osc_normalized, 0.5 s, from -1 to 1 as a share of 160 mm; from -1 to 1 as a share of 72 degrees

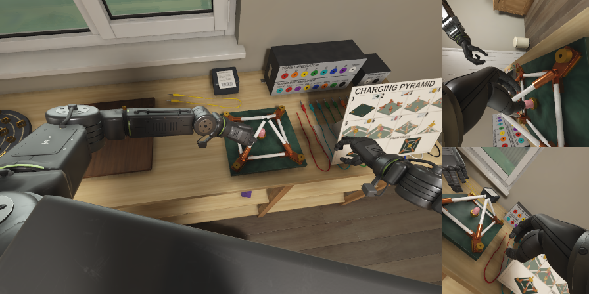R 453 -279 194, 31 14 -94, 86 39 34, 20, tips 12 23 104, 20 56 105, 6 55 105, -8 34 56, -18 33 50. L 503 3 116, 59 -27 -76, 35 93 -6, 20, tips 13 -23 104, 20 -56 105, 6 -56 105, -8 -34 55, -18 -33 48. Base. Head 12 60. Camera 118 13 694, 49 11 -87, 21 -98 0

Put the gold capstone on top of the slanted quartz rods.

[0.000, 0.000, 0.000, 0.000, 0.000, 0.000, 0.50, 0.000, 0.000, 0.000, 0.000, 0.000, 0.000, 0.000, 0.000, 0.000, 0.000, 0.000, 0.000, 0.000, 0.000, 0.000, 0.000, 0.000, 0.000, 0.000, 0.000, 0.000, 0.49, 0.000, 0.000, 0.000, 0.000, 0.000, 0.000, 0.000, 0.000, 0.000, 0.000, 0.000, 0.000, -0.001, 0.000, 0.007, 0.000, 0.000, 0.000, 0.000, 0.000]
